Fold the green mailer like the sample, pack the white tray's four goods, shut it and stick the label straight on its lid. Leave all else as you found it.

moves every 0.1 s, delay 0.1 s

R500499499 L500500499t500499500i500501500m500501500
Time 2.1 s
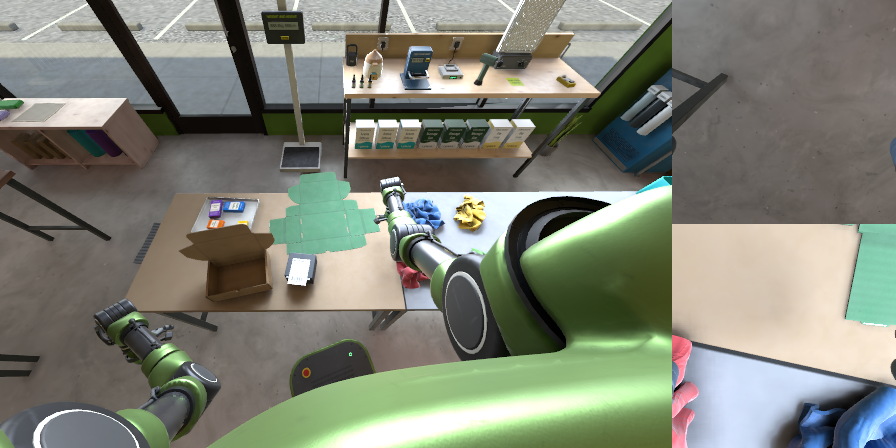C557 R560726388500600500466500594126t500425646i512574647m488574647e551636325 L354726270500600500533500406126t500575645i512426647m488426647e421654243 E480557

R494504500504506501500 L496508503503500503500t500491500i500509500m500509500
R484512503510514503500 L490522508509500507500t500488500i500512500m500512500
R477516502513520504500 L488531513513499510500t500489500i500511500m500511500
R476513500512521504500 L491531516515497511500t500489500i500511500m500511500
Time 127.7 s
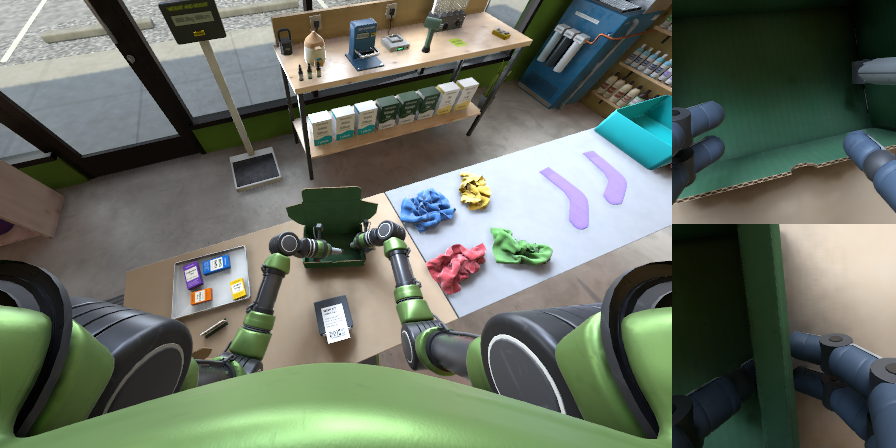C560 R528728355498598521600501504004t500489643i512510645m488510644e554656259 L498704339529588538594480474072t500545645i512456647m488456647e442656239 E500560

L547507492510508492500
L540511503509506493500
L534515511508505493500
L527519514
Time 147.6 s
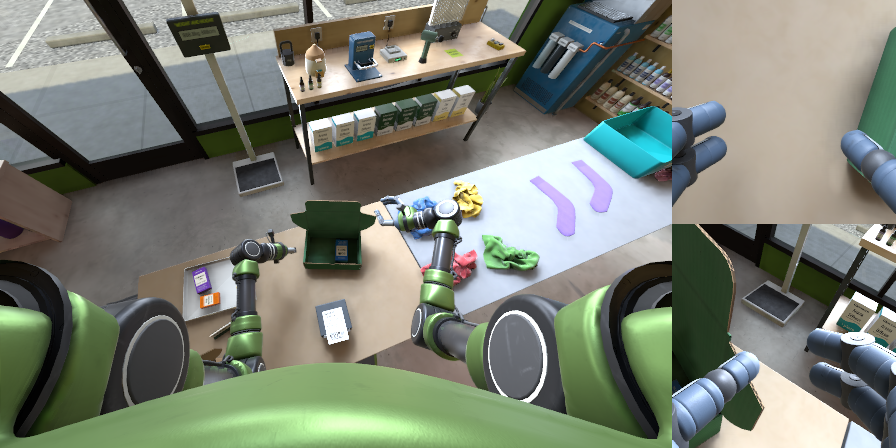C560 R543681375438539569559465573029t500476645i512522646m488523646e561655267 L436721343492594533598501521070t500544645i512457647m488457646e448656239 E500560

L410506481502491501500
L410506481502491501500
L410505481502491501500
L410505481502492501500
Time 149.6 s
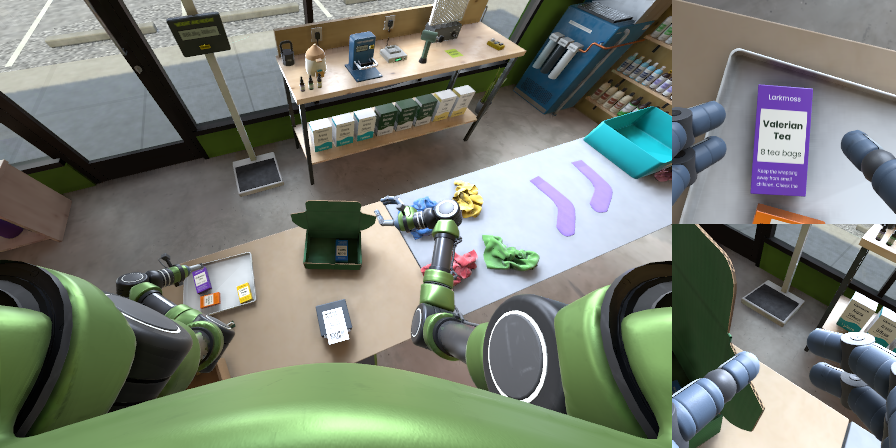C560 R544681374439539569559464573029t500476645i512522646m488523646e562655267 L354729326481591536589500546071t500544645i512457647m488456646e423654260 E500560

L504548495500499501500t500501500
L502542497
L502534498
L501521499
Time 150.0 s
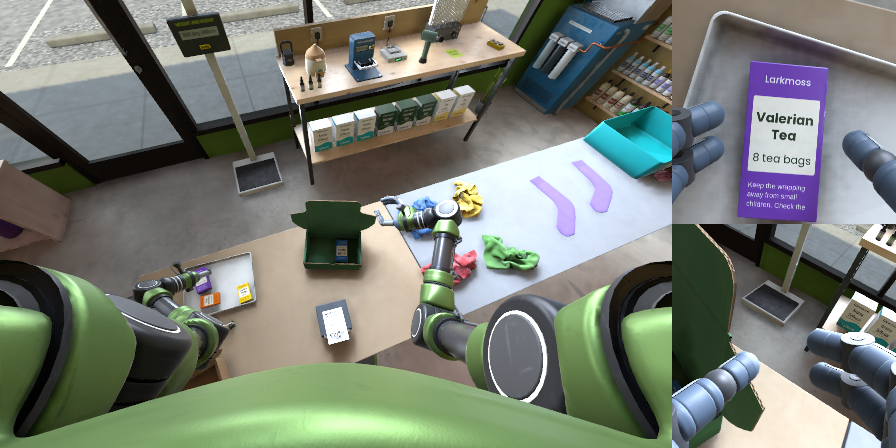C560 R544681374439539569559464573029t500476645i512522646m488523646e562655267 L354743325480591536588500547072t500545645i512456647m488456646e418652262 E500560

hold
hold
hold
hold
Lt500496500i500504500m500505500
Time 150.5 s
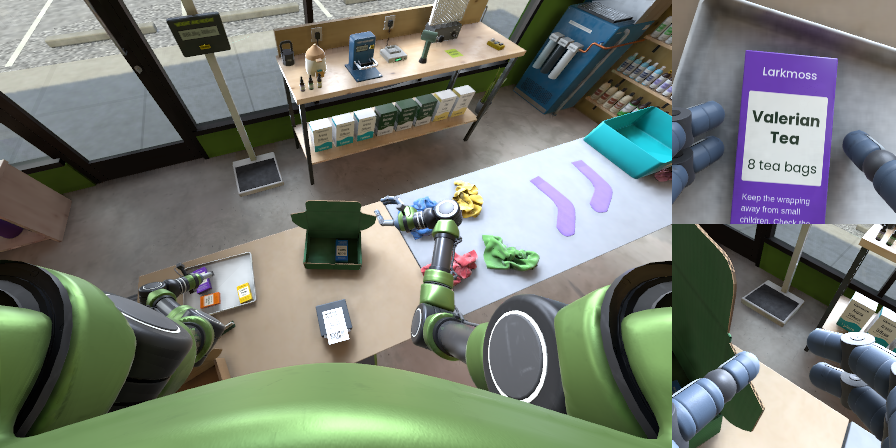C560 R544681374439539569559464573029t500476645i512522646m488523646e562655267 L355746325480591536588501547072t500545645i512456647m488456646e417651263 E500560

Lt500488500i500512500m500512500
Lt500488500m500512500
Lt500488500i500512500m500512500
Lt500497500i500502500m500502500
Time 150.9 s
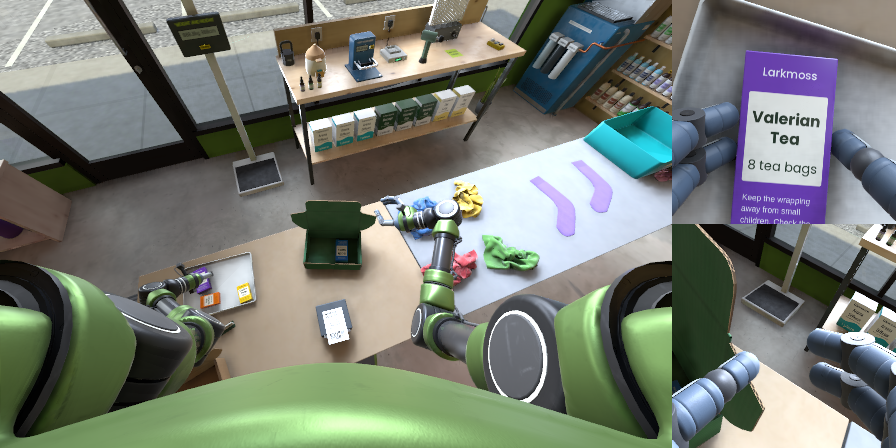C560 R544681374439539569559464573029t500476645i512522646m488523646e562655267 L355746325480591536588501547051t500535646i512466647m488466646e417651263 E500560

Lt500495499i500504499m500503500
Lt500492498i500506498m500505499
hold
Lt500492499i500508499m500507499
Lt500492499
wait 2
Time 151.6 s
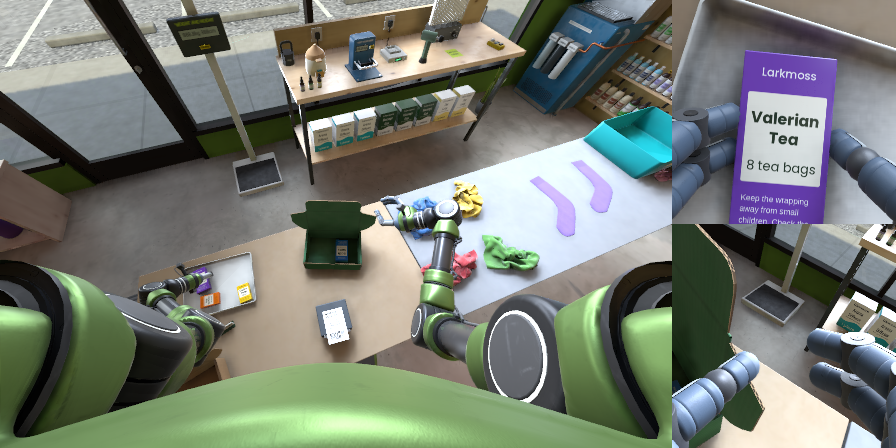C560 R544681374439539569559464573029t500476645i512522646m488523646e562655267 L355746325480591536588501547050t500533645i512467647m488467646e417651263 E500560

L500489499
L502479499
L506475501500501500500
L514478504500502499500
L527481509500504499500
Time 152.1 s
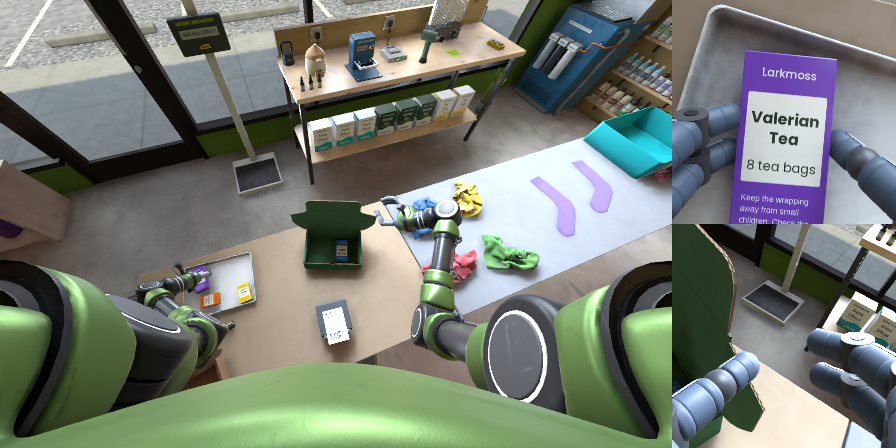C560 R544681374439539569559464573029t500476645i512522646m488523646e562655267 L355741325480591536588501547050t500533645i512467647m488467646e421653261 E500560

L540482513500505499500
L555481518500507499500
L569480521500509499500
L578481523500509500500
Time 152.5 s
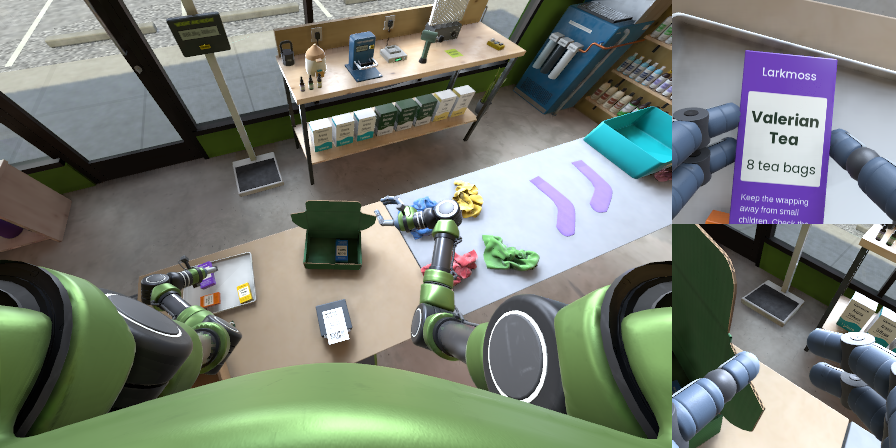C560 R544681374439539569559464573029t500476645i512522646m488523646e562655267 L368735329483592536591500542050t500533645i512467647m488467646e432656258 E500560

L583482522500509500500
L584484521500509500500
L585485520500509500500
L585487519500508500500
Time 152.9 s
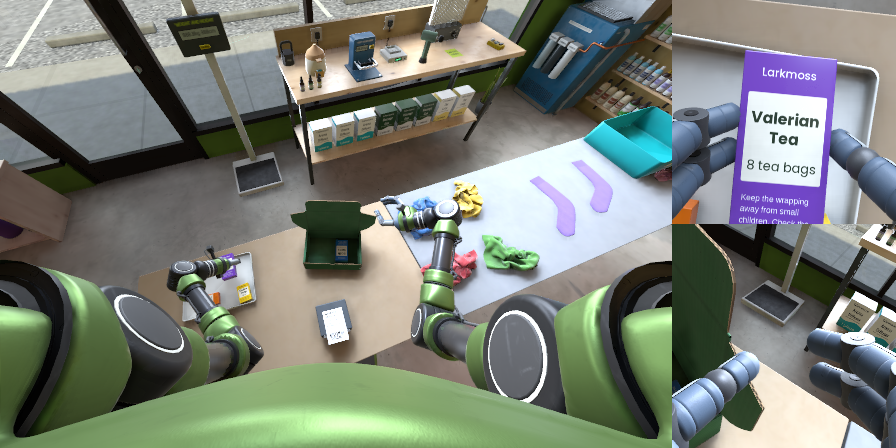C560 R543681374439539569559464573029t500476645i512522646m488523646e561655267 L394730337487592537595501533050t500533645i512467647m488467646e444657250 E500560

L585487519501508501500
L585487518501507501500
L586487518501507501500
L586487517501507500500
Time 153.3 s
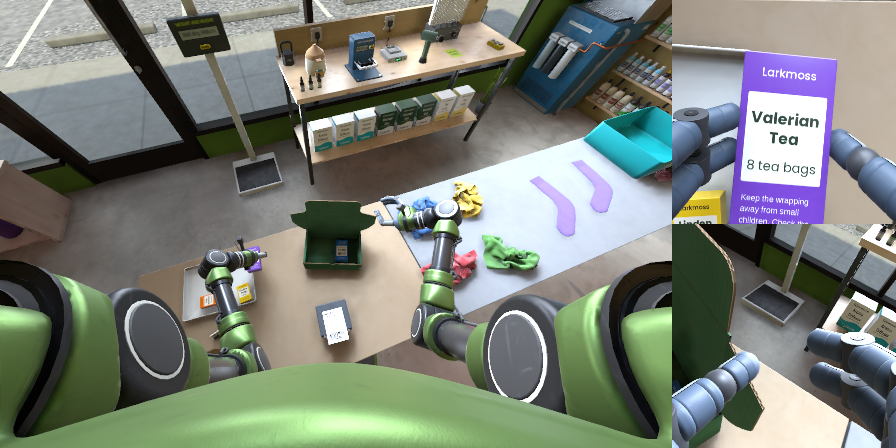C560 R543681374439539569559464573029t500476645i512522646m488523646e561655267 L421726343488592538597502525050t500533645i512467647m488467646e448656241 E500560

L586488517501507500500
L586489518501507500500
L585492518501507500500
L584495518501507500500
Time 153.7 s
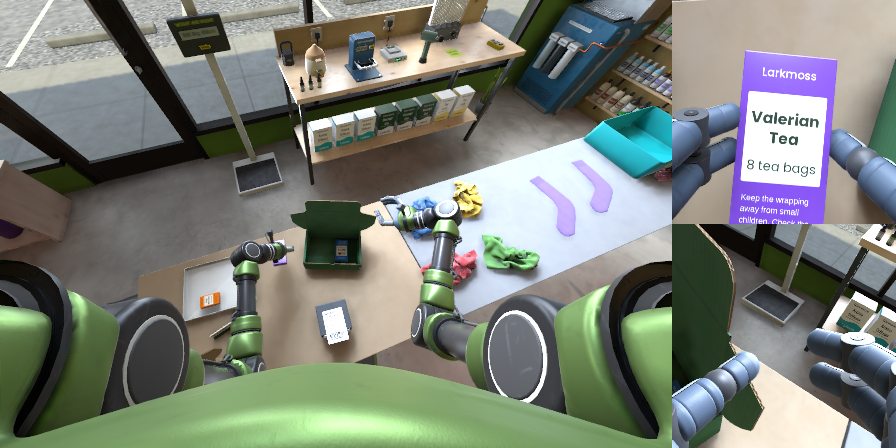C560 R543681375439539569559464573029t500476645i512522646m488523646e561655267 L448722349490592539598503518050t500533645i512467647m488467646e445656240 E500560

L580498518501508500500
L571503517501508499500
L561509515500507499500
L548515513500506498500
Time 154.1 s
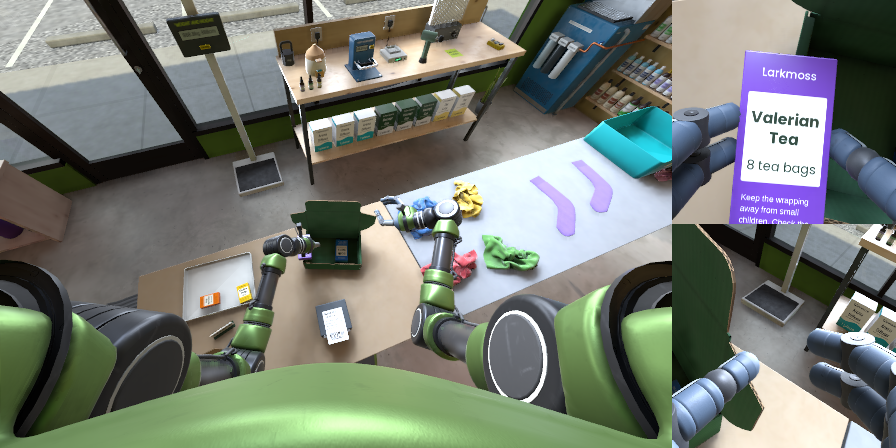C560 R543681375439539569559465573029t500476645i512522646m488523646e561655267 L472722354493591540599504510050t500533645i512467647m488467646e444657247 E500560

L537520511500506498500
L526527509501506498500
L517533507501506498500
L508540505501505498500
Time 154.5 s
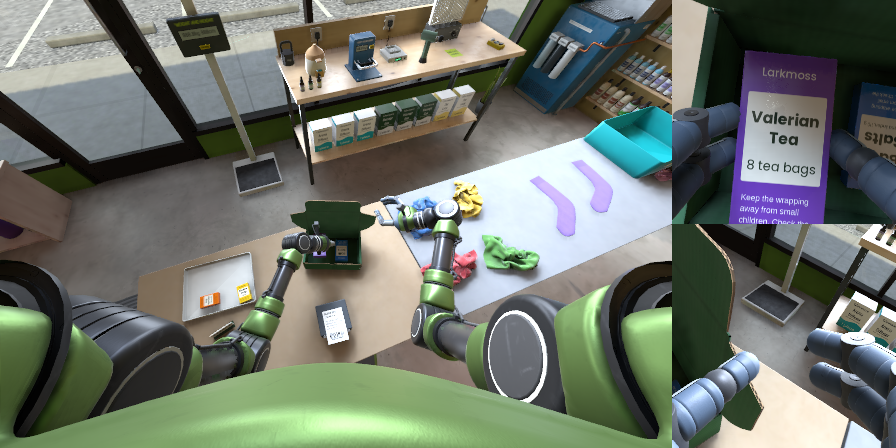C560 R543681374439539569559465573029t500476645i512522646m488523646e561655267 L485729358496591541600502503049t500533645i512467647m488467646e446657254 E500560

L502545503500504498500
L499543501
L499536500
L499523499500501500500
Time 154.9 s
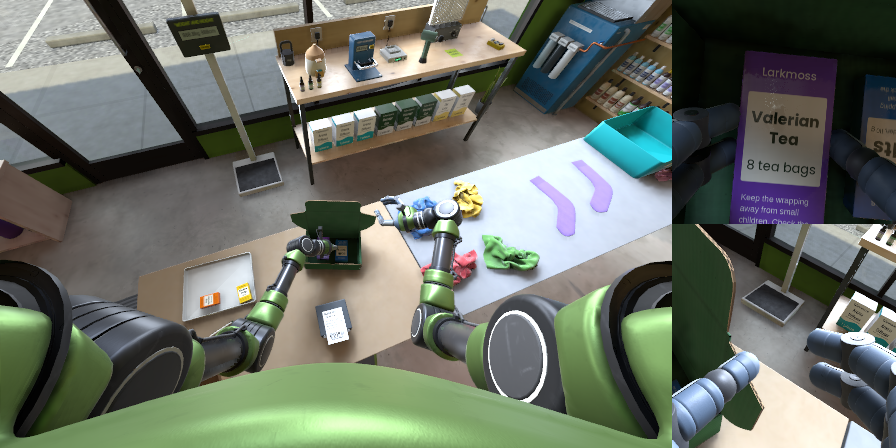C560 R543681374439539569559465573029t500476645i512522646m488523646e561655267 L486741359500591541600501499049t500533645i512467647m488467646e447656259 E500560

L499512499
hold
hold
hold
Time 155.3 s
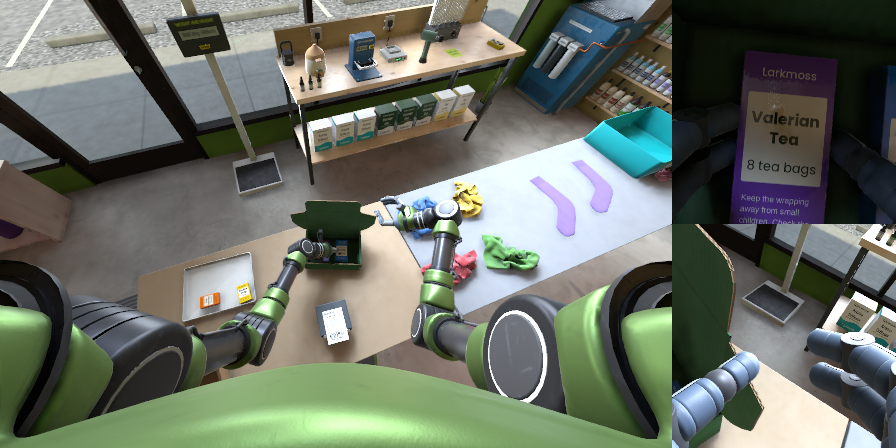C560 R543681374438539569559464573029t500476645i512522646m488523646e561655267 L486746359500591541600501499049t500533645i512467647m488467646e448656263 E500560

hold
Lt500496500i500504500m500503500
Lt500499500i500500501m500500501
Lt500501500i500498500m500498500
Lt500503500i500497500m500497500
Lt500504500i500496499m500496500
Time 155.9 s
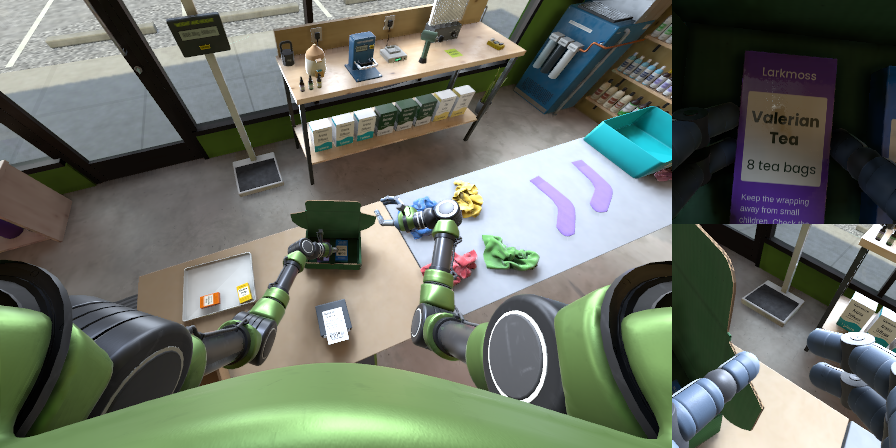C560 R543681375438539569559465573029t500476645i512522646m488523646e561655267 L486746359500591541600501498052t500535646i512466647m488466646e448656263 E500560

Lt500507500i500494500m500492501
Lm500491501
Lt500504500i500497500m500490501
Lt500501500m500491501
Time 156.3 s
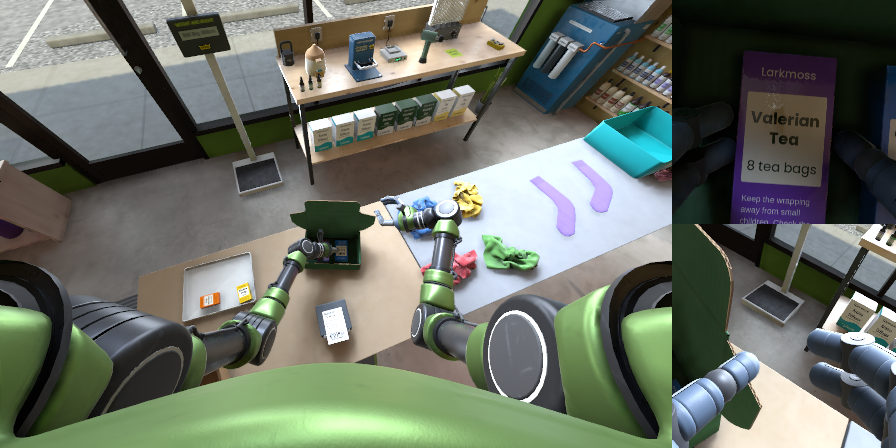C560 R543681375438539569559465573029t500476645i512522646m488523646e561655267 L486746359500591541600501498063t500541646i512460647m488463646e448656263 E500560

Lm500492501
Lm500493501
hold
L499493499
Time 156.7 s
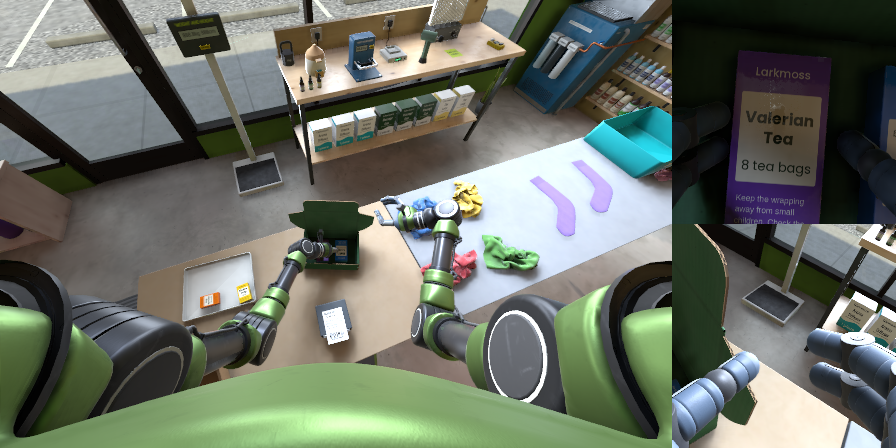C560 R543681375438539569559465573029t500476645i512522646m488523646e561655267 L486746359500591541600501498066t500541646i512460647m488458646e448656263 E500560

L499478499
L499463499m500498500
L500454498m500504500
L500456493500496500500m500505500
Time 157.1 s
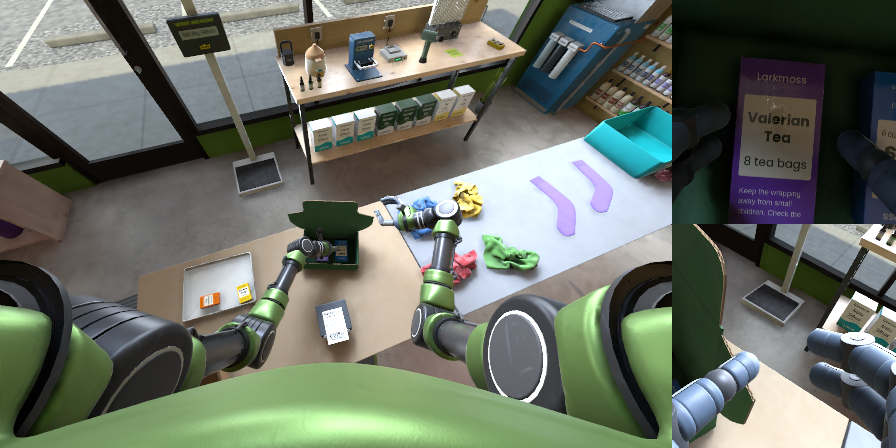C560 R543681374438539569559465573029t500476645i512522646m488523646e561655266 L486740359500591541600501498068t500541646i512460647m488454647e447656258 E500560

L499461488499491500500
L495468482498486500500
L489474478498483499500
L480478477497480499500
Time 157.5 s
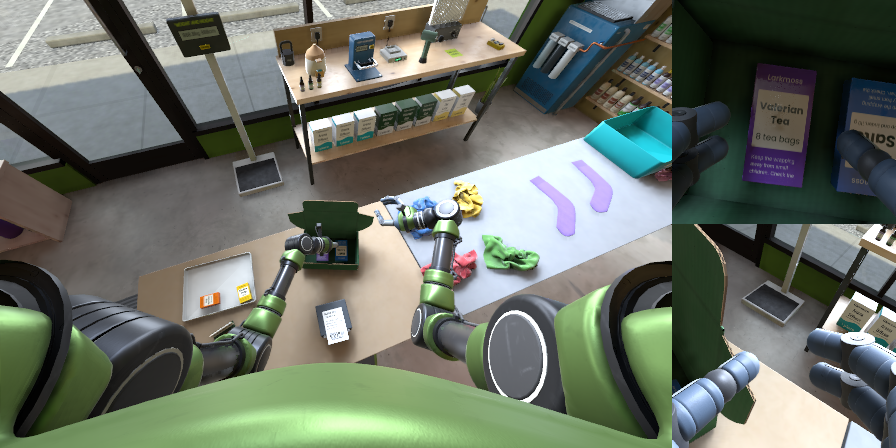C560 R543681374438539569559465573029t500476645i512522646m488523646e561655267 L485728356496592539600501508065t500541646i512460647m488459647e445657250 E500560

L471483476497478499500
L459487475496476499500
L447491473496473499500
L436495472495471499500
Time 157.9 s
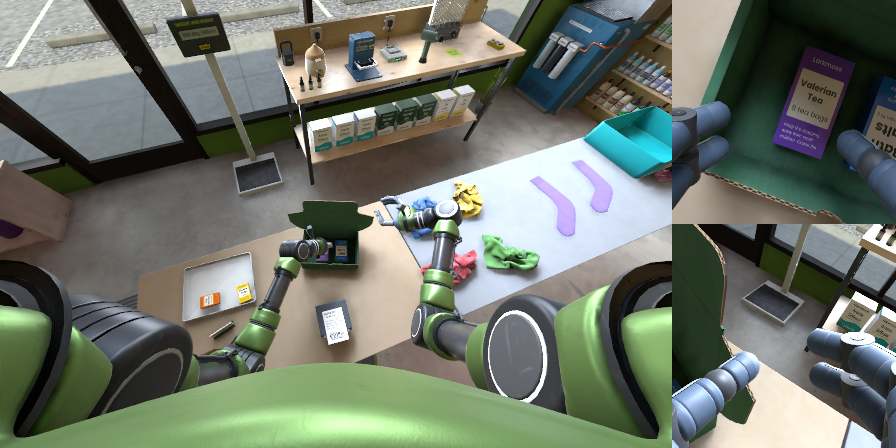C560 R543681374438539569559465573029t500476645i512522646m488523646e561655267 L475722348489593534595500531065t500541646i512460647m488459647e442656240 E500560

L428499472495469498500
L423503473495469498500
L420505474496469499500
L418506474496470499500
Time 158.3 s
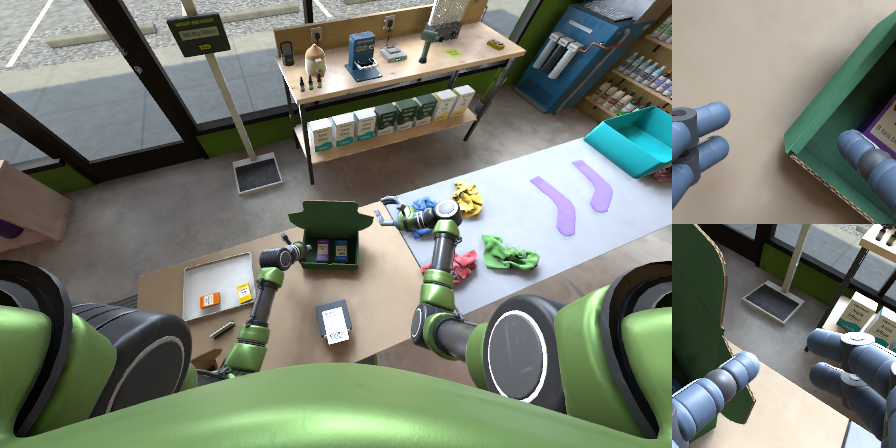C560 R543681375438539569559465573029t500476645i512522646m488523646e561655267 L453722340482595524579500561065t500541646i512460647m488459647e444655230 E500560

L418506475496470499500
L418506475496470499500
L418506474497470500500
L418506473497470500500
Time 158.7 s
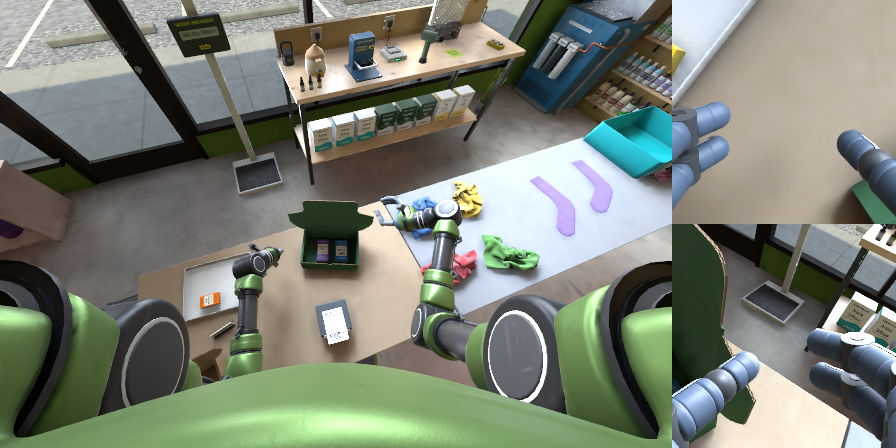C560 R543681375438539569559465573029t500476645i512522646m488523646e561655267 L430724333478597514559502581065t500541646i512460647m488459647e449654228 E500560

L418505472498470501500
L418503470498469501500
L419502468499469502500
L420500465500468502500
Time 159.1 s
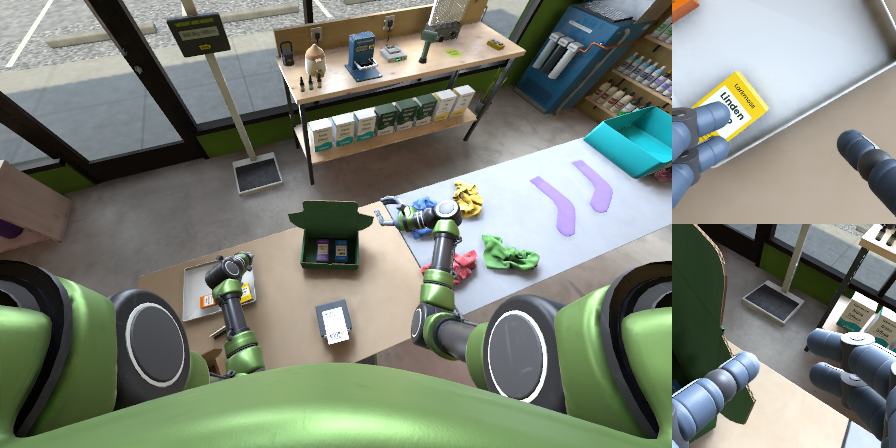C560 R543681375438539569559465573029t500476645i512522646m488523646e561655267 L401726323476597503525504597065t500541646i512460647m488459647e455655234 E500560

L422499463501468503500
L423498460502468503500
L425499456503469504500
L437499462503474504500
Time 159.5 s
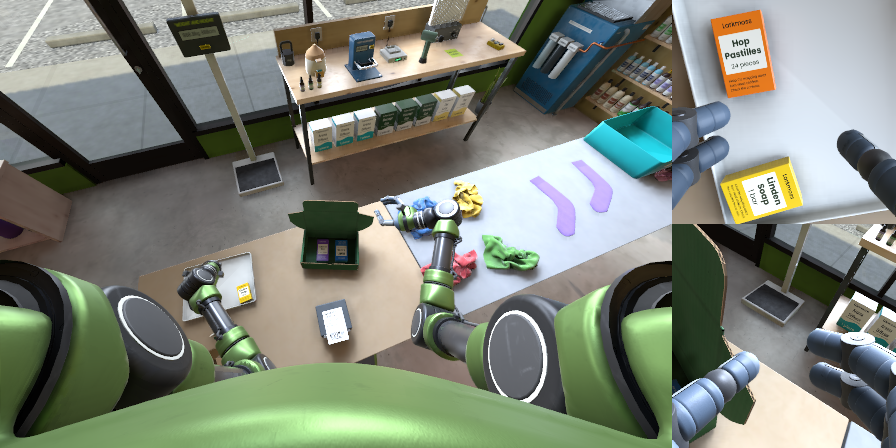C560 R544681375438539569559465573029t500476645i512522646m488523646e561655267 L377725312475597495491503600065t500541646i512460647m488459647e455656240 E500560

L460499474
L480499487
hold
L498500498500499501500
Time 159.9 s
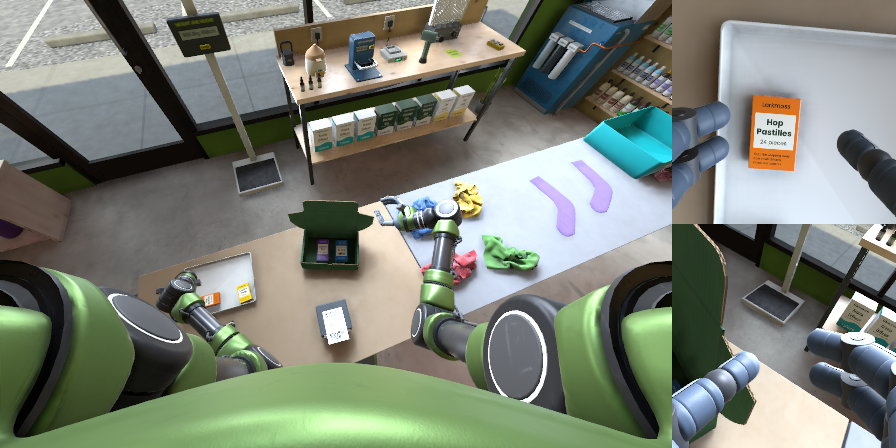C560 R544681375439539569559464573029t500476645i512522646m488523646e562655267 L364725304473596493473500596065t500541646i512460647m488459647e454656243 E500560

L500500499
hold
L502502500
L507515501
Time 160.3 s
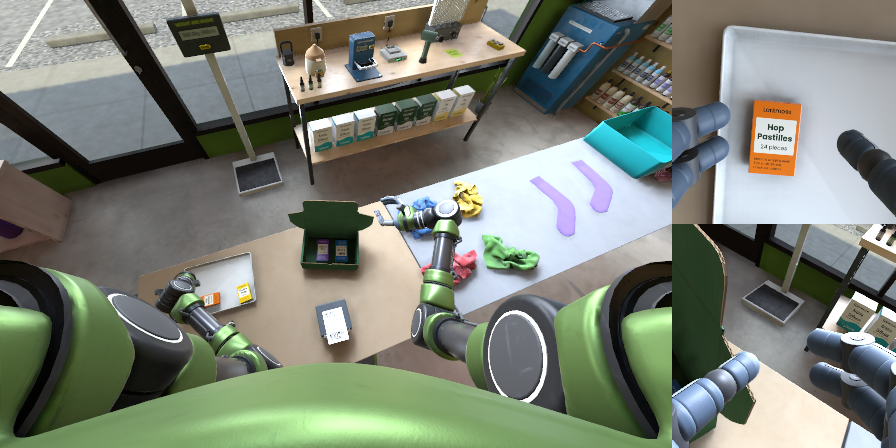C560 R544681375439539569559465573029t500476645i512522646m488523646e561655267 L364725304473596492472500596065t500541646i512460647m488459647e454656243 E500560

L514531503500501499500
L515544503
L512549502
L507544501500500500500
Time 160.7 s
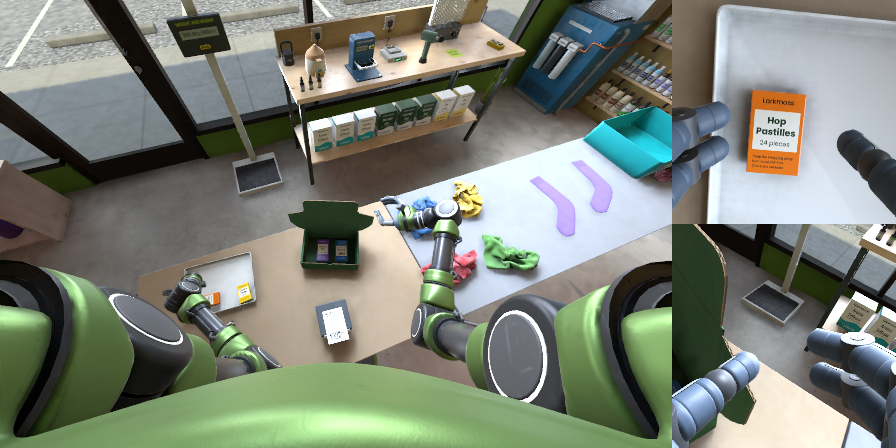C560 R544681375439539569559465573029t500476645i512522646m488523646e561655267 L367735305474596492473500596065t500541646i512460647m488459647e453656243 E500560

L503536500
L501522499
L500511499
hold
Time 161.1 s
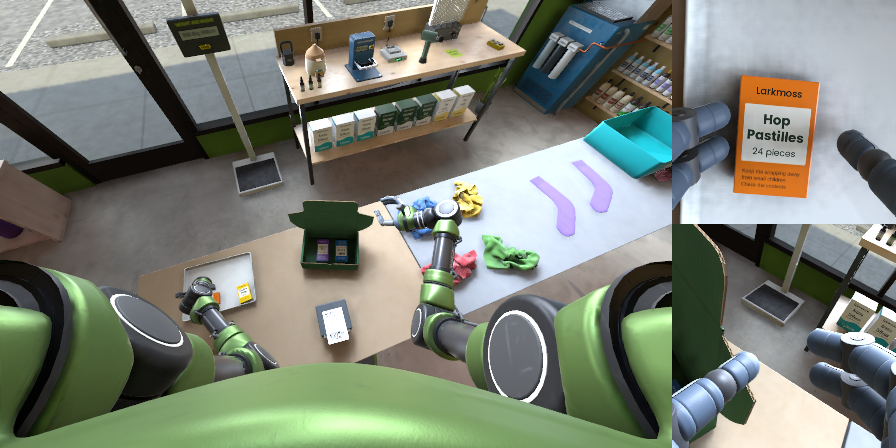C560 R544681375439539569559464573029t500476645i512522646m488523646e561655267 L369746305473596492473500596065t500541646i512460647m488459647e451657245 E500560

hold
hold
Lt500496500i500504500m500504500
Lt500488500i500512500m500512500
Lt500488500i500512500
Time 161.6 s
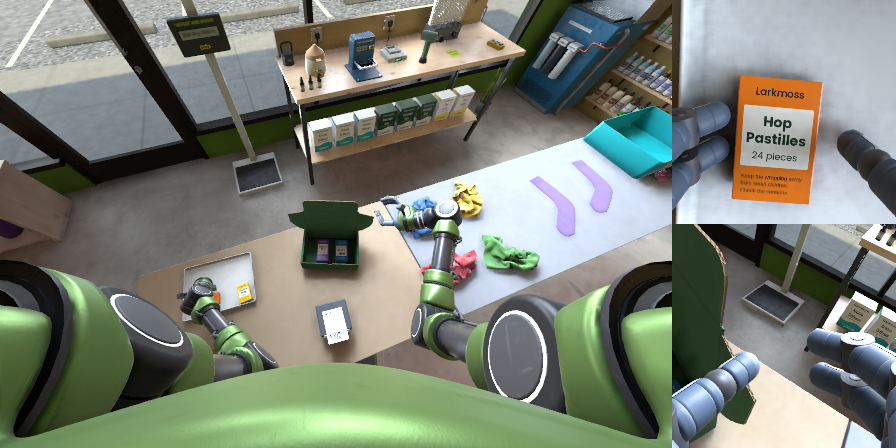C560 R544681375439539569559465573029t500476645i512522646m488523646e561655267 L369746305473596492473500596063t500540646i512461647m488460647e451657245 E500560

Lt500488500i500512500m500512500
Lt500495500i500506500m500506500
Lt500499499i500502499m500501499
Lt500495499i500504499m500504499
Lt500491497i500506498m500506498
L500500499t500490498i500507499m500507499
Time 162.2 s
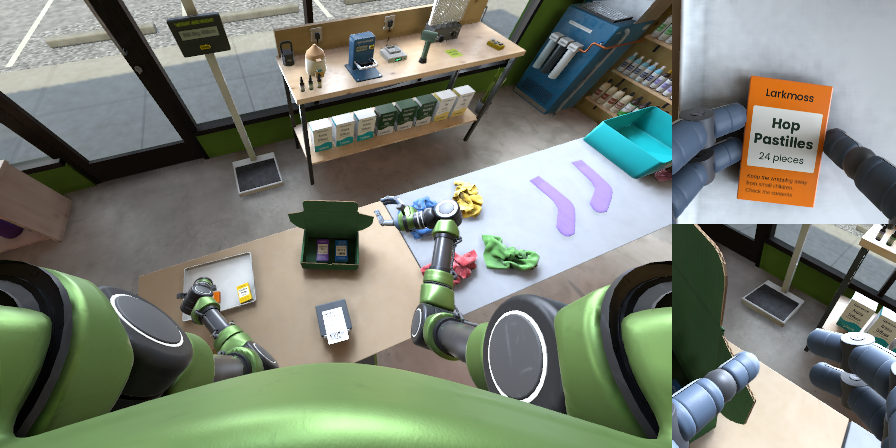C560 R544681375439539569559465573029t500476645i512522646m488523646e561655267 L369746305474596492473500596045t500531646i512470647m488469647e451657245 E500560

Li500507498
Li500508498
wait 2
L500489499
L501479500
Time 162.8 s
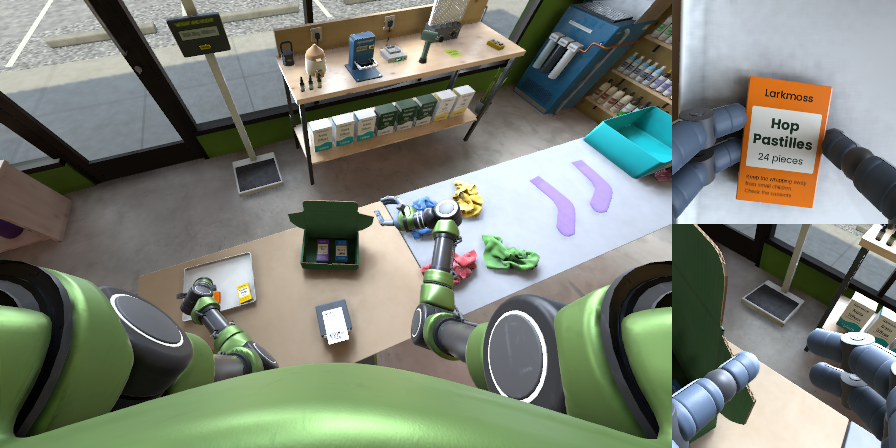C560 R544681375439539569559464573029t500476645i512522646m488523646e561655267 L369746305474596492473500596043t500530645i512470647m488469647e451657245 E500560

L505476503500502500500
L512479506500505500500
L523482513499510499500
L534482519499515498500
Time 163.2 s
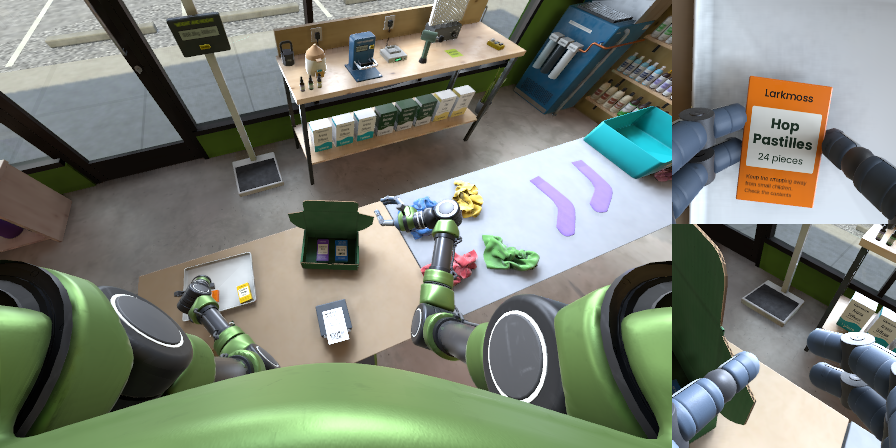C560 R544681375439539569559464573029t500476645i512522646m488523646e561655267 L371740306473596493475500597043t500530645i512470647m488469647e454656242 E500560

L548480527499521498500
L559478532499525498500
L568477534500528498500
L573477534500530498500
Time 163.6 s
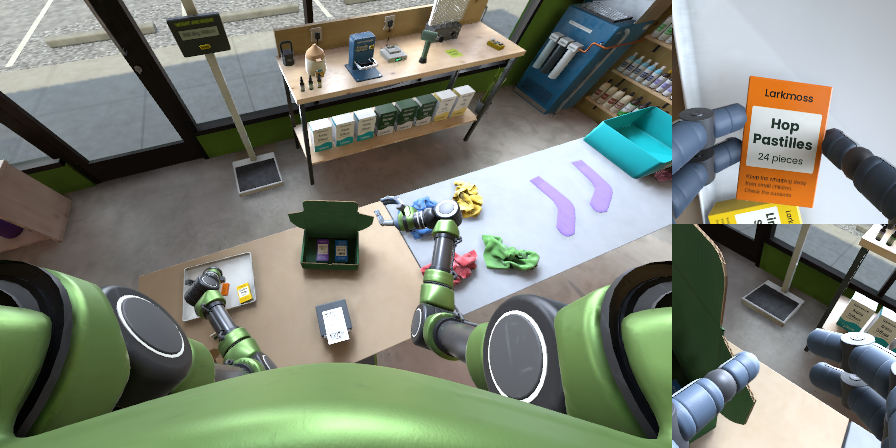C560 R544681375439539569559465573029t500476645i512522646m488523646e561655267 L386733315474596497497502600043t500530645i512470647m488469647e456655236 E500560

L576479533500531498500
L577481532500531498500
L579483531501531499500
L579484530501530499500
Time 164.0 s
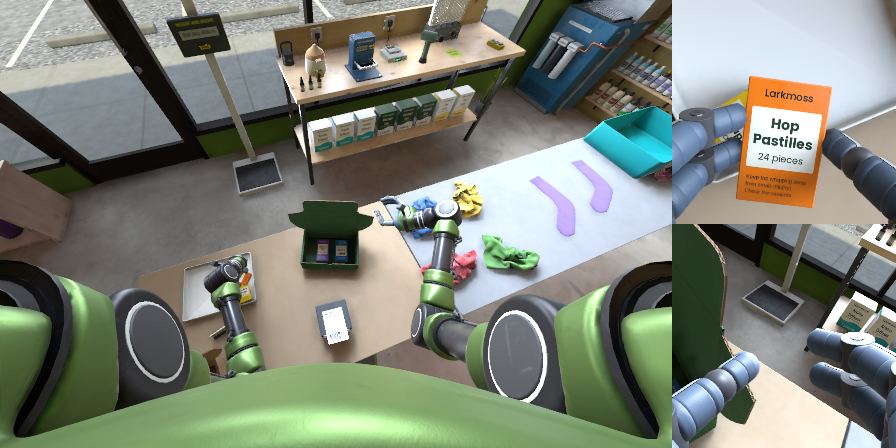C560 R543681375439539569559464573029t500476645i512522646m488523646e561655267 L409727326475597505530503595043t500530645i512470647m488469647e453654229 E500560

L580485529501530499500
L581487529501530499500
L581489529501531499500
L581492528502531499500
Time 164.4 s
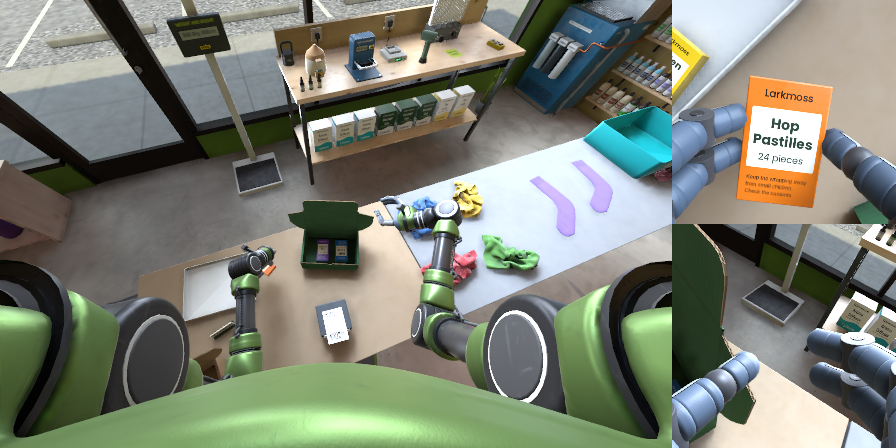C560 R543681375439539569559465573029t500476645i512522646m488523646e561655267 L434722335478597513559502581043t500530645i512470647m488469647e447655230 E500560

L582495527501532499500
L582497527502532499500
L582501527501532499500
L582506527501532499500
